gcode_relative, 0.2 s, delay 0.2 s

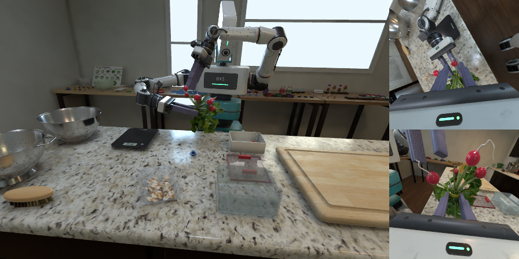R 494 -61 152, -14 97 -21, 99 14 0, 32. L 442 -105 259, 31 -32 -90, -91 19 -38, 36. Base. Camera 1276 136 391, -90 -23 -38, -26 97 2

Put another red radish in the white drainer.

T1 G91 G1 X0.0 Y0.0 Z0.0 A0.0 B0.0 C0.0 S26.2
T2 G91 G1 X4.8 Y-4.0 Z-13.0 A0.0 B0.0 C0.0 S32.1
